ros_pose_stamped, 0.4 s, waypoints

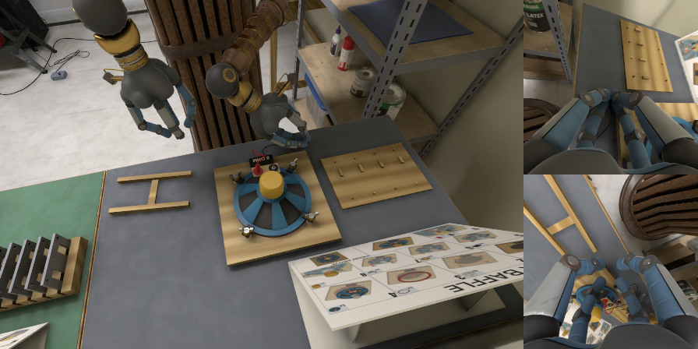R 328 -214 147, 11 13 -99, -7 99 13, 36, tips 0 -28 179, 28 0 179, 0 28 179, -27 0 179. L 425 115 49, 37 66 -66, 60 37 71, 6, tips 0 10 180, 11 -1 181, 4 -15 182, -13 2 182. Base. Camera 860 -174 621, -53 18 -83, 39 92 -4
right_pose: {position: {x: 0.3284, y: -0.2144, z: 0.1475}, orientation: {x: -0.033, y: 0.996, z: 0.066, w: 0.057}}
right_gripper: {position: 0.0358}
right_thumb: {thumb_x: 0.0000, thumb_y: -0.0275, thumb_z: 0.1789}
right_index: {index_x: 0.0276, index_y: -0.0001, index_z: 0.1791}
right_middle: {middle_x: 0.0000, middle_y: 0.0278, middle_z: 0.1790}
right_ring: {ring_x: -0.0274, ring_y: 0.0001, ring_z: 0.1790}
left_pose: {position: {x: 0.4253, y: 0.1151, z: 0.0491}, orientation: {x: 0.379, y: 0.828, z: 0.412, w: 0.035}}
left_gripper: {position: 0.0056}
left_thumb: {thumb_x: 0.0000, thumb_y: 0.0100, thumb_z: 0.1804}
left_index: {index_x: 0.0107, index_y: -0.0009, index_z: 0.1808}
left_middle: {middle_x: 0.0036, middle_y: -0.0152, middle_z: 0.1818}
left_ring: {ring_x: -0.0133, ring_y: 0.0019, ring_z: 0.1818}
base: {forward: 0.0000, left: 0.0000, turn_left: 0.000}

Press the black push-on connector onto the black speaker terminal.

right_pose: {position: {x: 0.3286, y: -0.2144, z: 0.1473}, orientation: {x: -0.033, y: 0.996, z: 0.066, w: 0.057}}
right_thumb: {thumb_x: 0.0000, thumb_y: -0.0276, thumb_z: 0.1789}
right_index: {index_x: 0.0277, index_y: -0.0001, index_z: 0.1790}
right_middle: {middle_x: 0.0000, middle_y: 0.0280, middle_z: 0.1790}
right_ring: {ring_x: -0.0275, ring_y: 0.0001, ring_z: 0.1789}
left_pose: {position: {x: 0.4390, y: 0.1037, z: 0.0447}, orientation: {x: 0.331, y: 0.838, z: 0.422, w: 0.098}}
left_gripper: {position: 0.0000}
left_thumb: {thumb_x: 0.0000, thumb_y: 0.0033, thumb_z: 0.1768}
left_index: {index_x: 0.0027, index_y: -0.0009, index_z: 0.1759}
left_middle: {middle_x: 0.0004, middle_y: -0.0030, middle_z: 0.1756}
left_ring: {ring_x: -0.0016, ring_y: -0.0004, ring_z: 0.1761}
